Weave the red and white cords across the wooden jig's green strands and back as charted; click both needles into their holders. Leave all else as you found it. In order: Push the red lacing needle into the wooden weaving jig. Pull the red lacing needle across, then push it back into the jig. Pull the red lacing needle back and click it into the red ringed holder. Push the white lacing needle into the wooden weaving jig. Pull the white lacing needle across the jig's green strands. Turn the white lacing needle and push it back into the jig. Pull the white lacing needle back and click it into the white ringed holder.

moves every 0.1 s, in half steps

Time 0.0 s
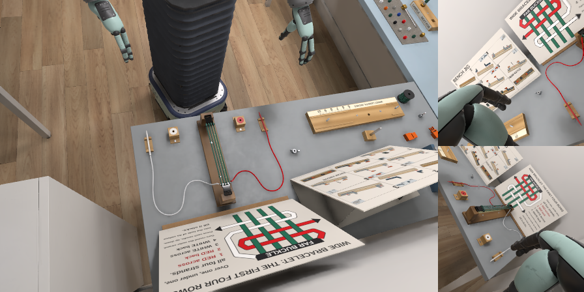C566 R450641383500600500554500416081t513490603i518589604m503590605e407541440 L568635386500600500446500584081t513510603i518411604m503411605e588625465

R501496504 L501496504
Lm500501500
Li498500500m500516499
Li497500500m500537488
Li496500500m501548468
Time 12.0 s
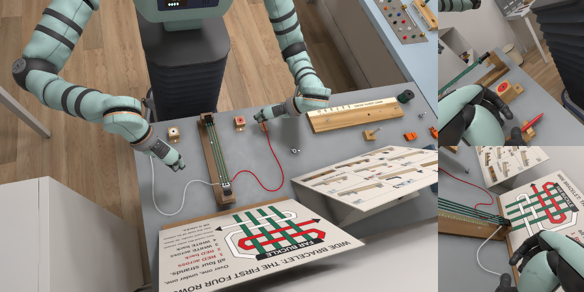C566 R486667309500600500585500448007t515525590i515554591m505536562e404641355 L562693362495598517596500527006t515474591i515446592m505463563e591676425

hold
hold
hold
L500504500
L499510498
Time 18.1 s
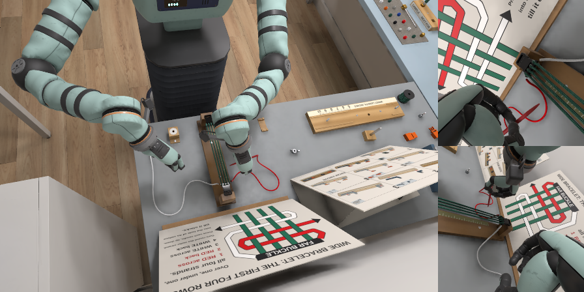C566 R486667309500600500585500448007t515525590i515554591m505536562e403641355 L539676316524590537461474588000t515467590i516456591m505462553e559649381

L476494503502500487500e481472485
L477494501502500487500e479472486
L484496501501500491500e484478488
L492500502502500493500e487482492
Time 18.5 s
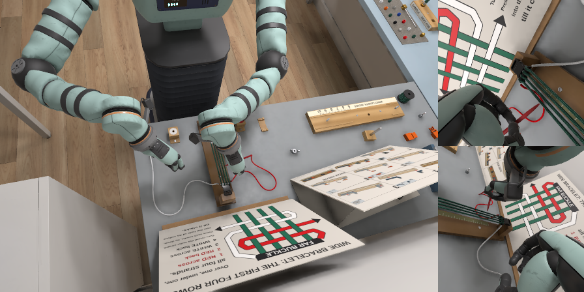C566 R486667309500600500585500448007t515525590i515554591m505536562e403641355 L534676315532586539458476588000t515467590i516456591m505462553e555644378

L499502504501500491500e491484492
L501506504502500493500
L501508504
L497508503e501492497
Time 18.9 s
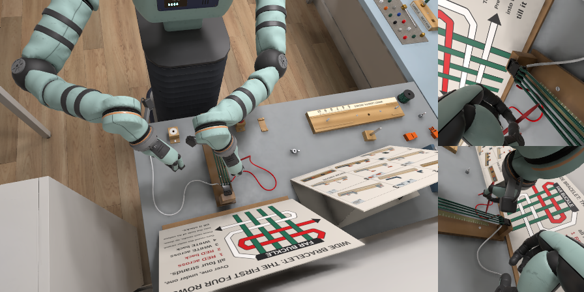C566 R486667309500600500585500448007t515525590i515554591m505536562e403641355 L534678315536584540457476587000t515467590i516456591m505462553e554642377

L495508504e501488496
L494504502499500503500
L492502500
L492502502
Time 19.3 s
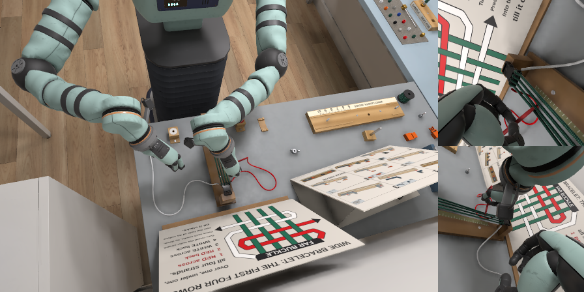C566 R486667309500600500585500448007t515525590i515554591m505536562e403641355 L532680315535585540458476587000t515467590i516456591m505462553e553641377

L497502503499500503500
L501502504496500514500
L506500506495500525500
L511500507492500530500
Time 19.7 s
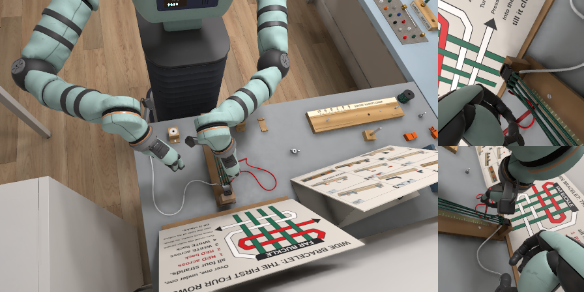C566 R486667309500600500585500448007t515525590i515554591m505536562e403641355 L532681315527589538460474588000t515467590i516456591m505462553e557642378

L510502505491500532500
L510502505492500534500
L510504505492500534500
L510506505492500534500
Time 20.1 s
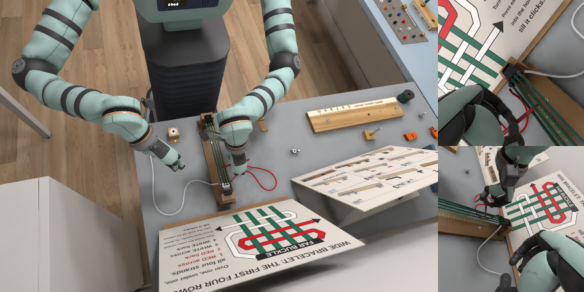C566 R486667309500600500585500448007t515525590i515554591m505536562e403641355 L533682315504595532467471590000t515467590i516456591m505462553e568647382

L510506505494500533500e531530526
L508504506492500534500
L506504505492500534500
L506506505492500534500
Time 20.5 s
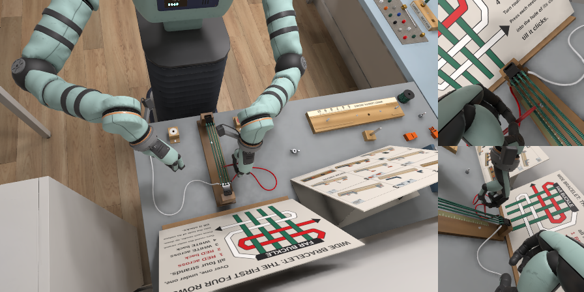C566 R486667309500600500585500448007t515525590i515554591m505536562e403641355 L534684316479594526475469592000t515467590i516456591m505462553e575654388

L505506503492500534500
L501504502490500536500
L496502501490500536500
L490504501490500536500
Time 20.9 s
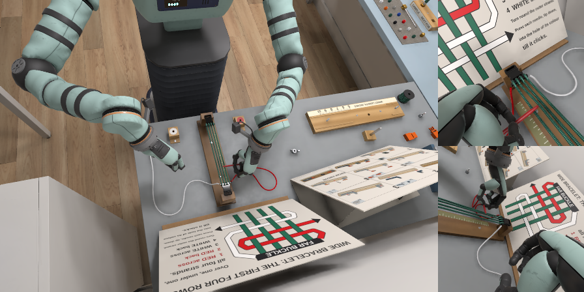C566 R486667309500600500585500448007t515525590i515554591m505536562e403641355 L533686315455587520483470594000t515467590i516456591m505462553e579660394

L487504500493500531500
L492498500497498509500
L494492500502500487500
L496488501508500470500
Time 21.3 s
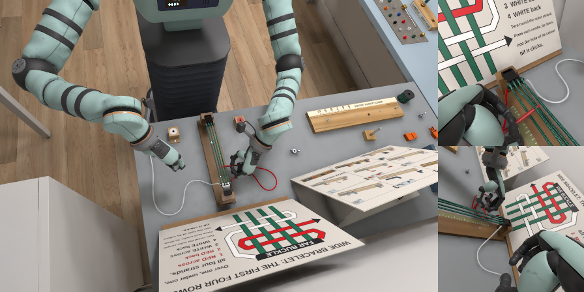C566 R486667309500600500585500448007t515525590i515554591m505536562e403641355 L531686315448583518485471594000t514467590i516456591m505462553e578662396

L497486503510500465500
L499484503508500464500
L501484502508500464500
L503484503510500464500
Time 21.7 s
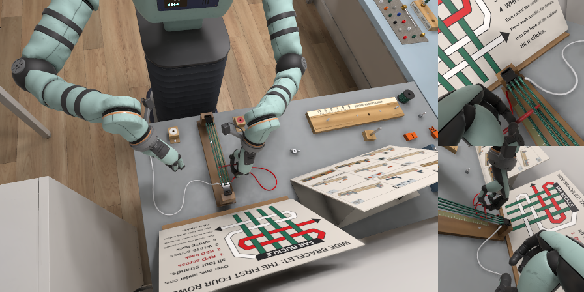C566 R486667309500600500585500448007t515525590i515554591m505536562e403641355 L531684315472593524477469592000t514467590i516456591m505462553e575655389

L503486503510500464500
L501488502508500464500
L496490501508500464500
L492492500508500466500
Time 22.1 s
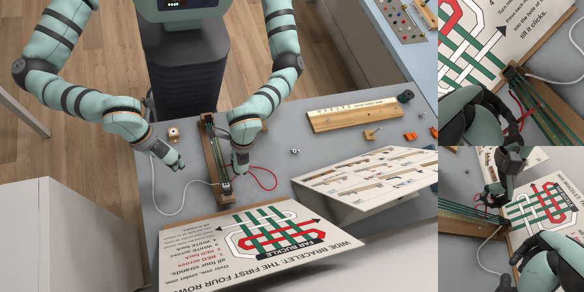C566 R486667309500600500585500448007t515525590i515554591m505536562e403641355 L532682315498595530469470590000t514467590i516456591m505462553e569648383

L488494502506500473500
L485500500501500497500
L487508500496500520500t502492496i502507496
L494506500494500521500t501497499i501503499
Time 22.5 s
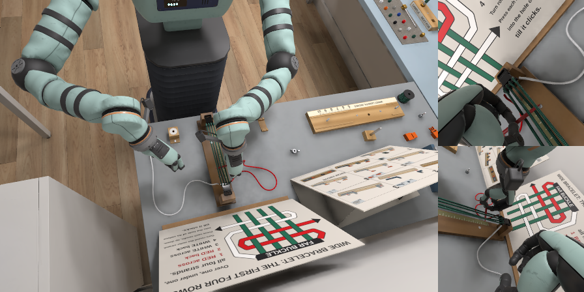C566 R486667309500600500585500448007t515525590i515554591m505536562e403641355 L529683314501595532467470590000t514467590i516456591m505462553e565647381

L499500503t500501500i500499500
Lt500501500
Lt500502499i500498499
Lt500503500i500498500
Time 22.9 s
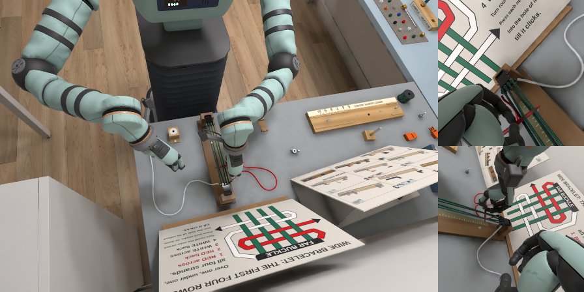C566 R486667309500600500585500448007t515525590i515554591m505536562e403641355 L529683314498595531469470590000t514469590i516455591m505462553e566648382

Lt500506500i499493500m500500501
Li499493500m500501505
Lt500503500m500500505
Lm500500505
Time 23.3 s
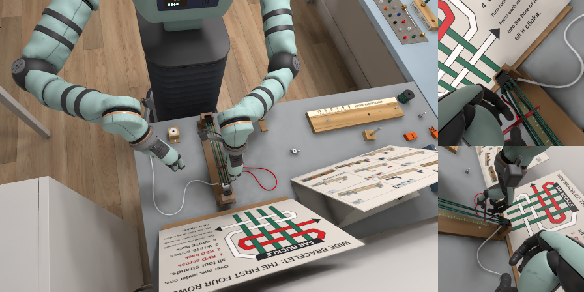C566 R486667309500600500585500448007t515525590i515554591m505536562e403641355 L529683314498595531468470590006t514474590i515448591m505463557e566648382

Lm500500505
hold
hold
R503496503499486504500 L516496505501498502500
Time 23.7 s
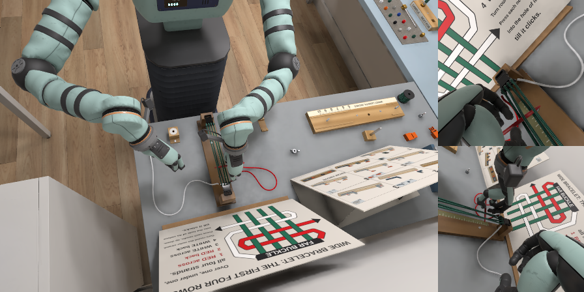C566 R486667309500600500585500448007t515525590i515554591m505536562e403641355 L529683314498595531468470590006t514474590i515447591m505463561e566648382

R507496502499470509500 L532496509499494504500m500500501
R511496501498454513500 L548496514498490507500
R513496500499442517500 L560496517499488509500
R513498500500438519500 L552494519498488507500
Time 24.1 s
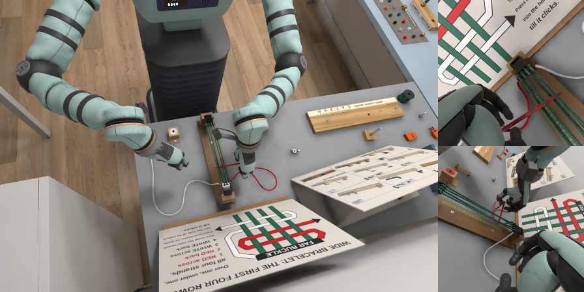C566 R487667309491600498597508478007t515525590i515554591m505536562e409639352 L538683316491595529464470588006t514474590i515447591m505463562e574650386

R511498501500436519500 L534492521497492505500
R511496501500436519500 L508490520499496503500
R511496501497436518500 L487492519501498502500
R509498501497436518500 L474494512
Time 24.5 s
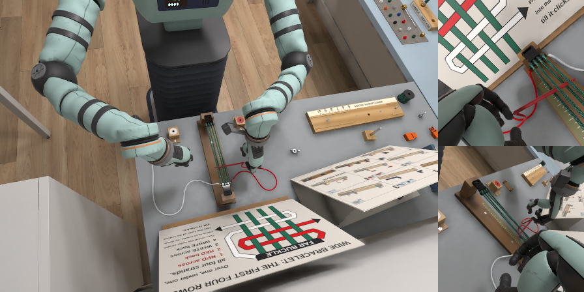C566 R489667308480597490594522526007t515525590i515554591m505536562e420634347 L541682320487595528461470587006t514474590i515447591m505463562e578652389

R509496501497436518500 L468496504
R509496501494436514500 L461496497
R509498503491436511500 L459496496
R508496504488436508500 L458500499i499500501
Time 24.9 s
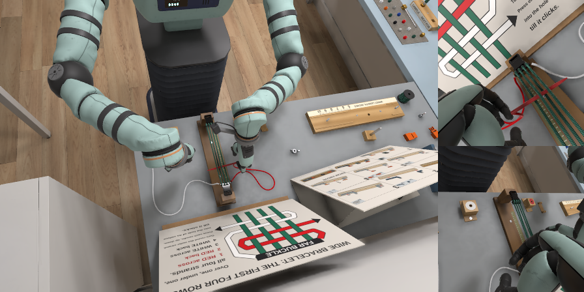C566 R491668307478594475568533566007t515525590i515554591m505536562e431631345 L533682320487595528461469587006t514474590i515447591m505463562e573652386

R505498503485436507500 L460502498
R505498503485436507500 L466500498
R505498503487436506500e524510503 L477500501
R505498503487436504500 L497498505
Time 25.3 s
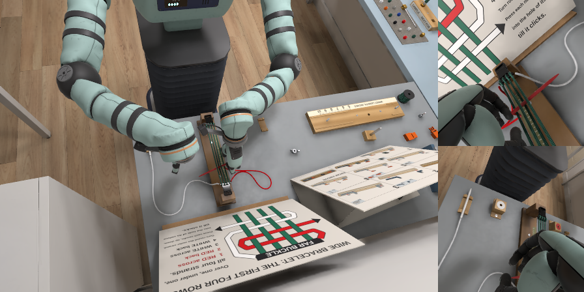C566 R493668307491590458528543586007t515525590i515554591m505536562e435631345 L526683319487595528461469587007t514474590i514446592m505463562e568651384

R504498501487436504500 L514494506i500501499
R504496501487442506500 L519494507
R505496503489452504500 L514496506
R503498503492466502500 L508496504
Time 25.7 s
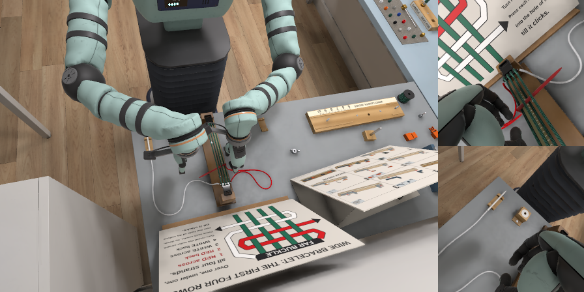C566 R495667306509586449488551585007t515525590i515554591m505536562e436633345 L529683320487595528461469587006t514474590i515447592m505463562e571652385

R501498502496480501500
R501498502498490501500
hold
hold
